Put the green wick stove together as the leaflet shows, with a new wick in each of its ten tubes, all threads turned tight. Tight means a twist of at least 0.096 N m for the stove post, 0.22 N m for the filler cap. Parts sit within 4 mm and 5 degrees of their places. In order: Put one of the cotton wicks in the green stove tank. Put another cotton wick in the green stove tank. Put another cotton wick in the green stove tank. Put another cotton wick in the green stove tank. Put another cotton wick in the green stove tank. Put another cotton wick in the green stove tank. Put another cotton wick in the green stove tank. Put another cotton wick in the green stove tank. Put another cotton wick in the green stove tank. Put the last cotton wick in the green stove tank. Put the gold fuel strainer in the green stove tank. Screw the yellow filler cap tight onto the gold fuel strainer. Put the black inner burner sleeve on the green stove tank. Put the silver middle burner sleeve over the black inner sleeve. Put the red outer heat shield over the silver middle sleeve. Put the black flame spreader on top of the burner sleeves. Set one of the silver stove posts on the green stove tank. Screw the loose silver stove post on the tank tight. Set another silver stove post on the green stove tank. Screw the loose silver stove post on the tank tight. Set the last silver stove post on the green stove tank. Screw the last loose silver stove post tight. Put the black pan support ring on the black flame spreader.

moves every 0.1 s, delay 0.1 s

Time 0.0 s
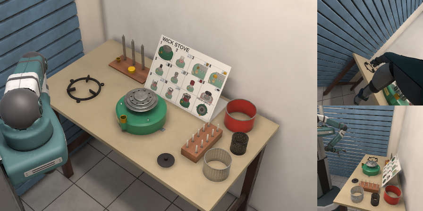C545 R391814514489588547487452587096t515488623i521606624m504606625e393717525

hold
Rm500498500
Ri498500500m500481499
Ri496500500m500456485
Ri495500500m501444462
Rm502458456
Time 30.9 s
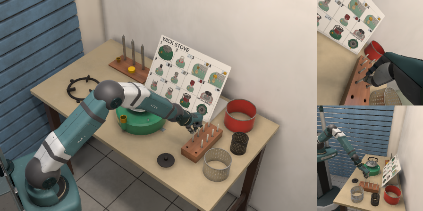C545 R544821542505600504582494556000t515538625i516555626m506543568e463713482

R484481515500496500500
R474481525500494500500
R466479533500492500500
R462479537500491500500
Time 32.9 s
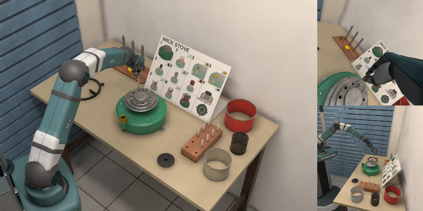C545 R481795603503600505543494590000t516538625i517556626m506543568e435707500

R499502500501500500500
hold
R500500500
hold
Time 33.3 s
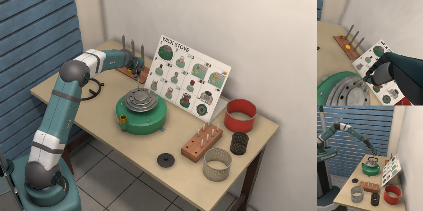C545 R481796603503600506543494590000t516538625i517556626m506543568e435707500

hold
R500503500
R501507501
R501510501
R500511500
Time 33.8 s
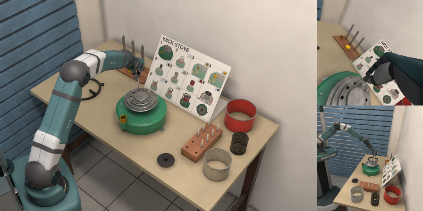C545 R481798603503600506543494590000t516538625i517556626m506543568e436709501

R500515500
R500520500
R500524500
R500524499
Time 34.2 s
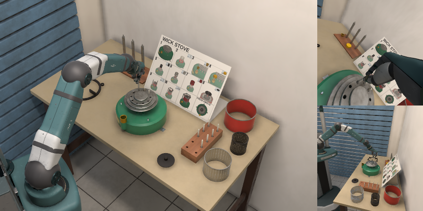C545 R481805603503600506543494590000t516538625i517556626m506543568e437712504

R500520499
R500516499t500503499i500496499
R500509500t500501500i500499500
Rt500499500i500501500
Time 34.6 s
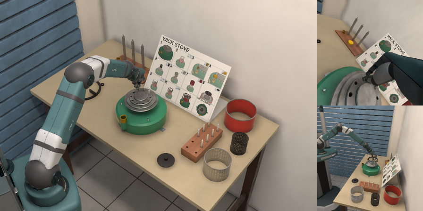C545 R481812603503600506543494590000t516538625i516556626m506543568e438714506

Rt500497500i500503500
Rt500495500i500505500
Rt500492499i499508499m500500502
Rt500495499i499505499m500501503
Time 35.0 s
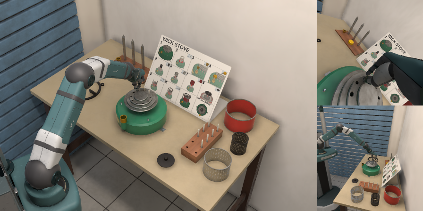C545 R481813603503600506543494590003t515533625i516561626m506543568e438714506

Rm500501504
Rm500500502
Rm500500502
R500499500m500500502
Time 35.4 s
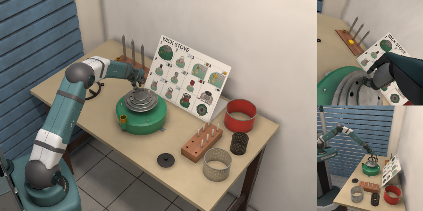C545 R481813603503600506543494590007t516531624i515563625m506544572e438714506

R500491500i500499500m500500502
R501482499m500500502
R505479494500501500500
R512483489500503500500
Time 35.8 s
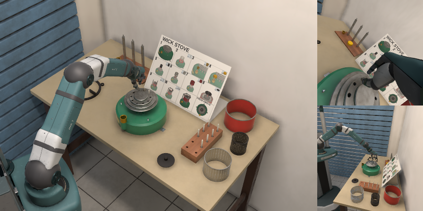C545 R482807602503600506544493590007t516531624i516563625m506544574e437712504

R523493478500505500500
R533501469500507500500
R539507462500509500500
R542509461500510500500
